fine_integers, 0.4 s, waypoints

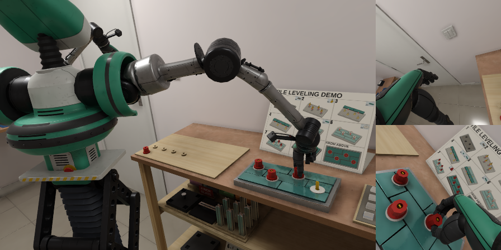R 148 -735 908, 0 0 -100, 99 -14 0, 20, tips 14 29 123, 24 66 125, 6 63 124, -10 41 66, -21 39 59. L 548 60 1295, 0 0 -100, -100 0 0, 96, tips 15 12 123, 21 -106 124, 4 -106 125, -13 -107 122, -28 -104 102. Base. Camera -705 -555 1412, 92 21 -33, 18 -97 -13
14821,-73507,90776,23723,20592,51,2013,1436,2895,12341,2384,6556,12500,613,6260,12404,-993,4062,6553,-2147,3914,5901,54794,6046,129452,22202,-22211,-6,9600,1509,1198,12309,2107,-10567,12423,400,-10621,12529,-1252,-10689,12155,-2811,-10439,10221,0,0,0

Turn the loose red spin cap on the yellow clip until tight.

14628,-73515,90806,29009,11834,11,240,1946,6328,10892,2108,4615,11781,562,4850,11723,-991,4067,6091,-2047,3914,5601,54811,6045,129473,22201,-22211,-4,9600,1509,1198,12309,2107,-10567,12423,400,-10621,12529,-1252,-10689,12155,-2811,-10439,10221,20,3,4
